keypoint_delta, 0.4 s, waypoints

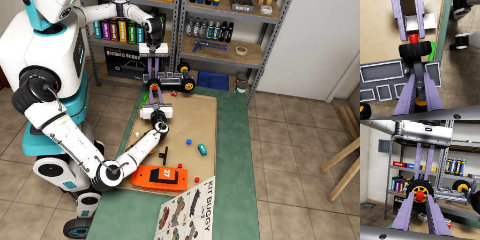R -49 764 919, -15 0 99, 99 0 15, 27. L -65 748 1016, 0 100 0, -99 0 -16, 17. Base. Camera 901, 7 72 69, 100 -9 0

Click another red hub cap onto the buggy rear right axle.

R515492455501528498501526498 L501501491519500502486500498 B500500500
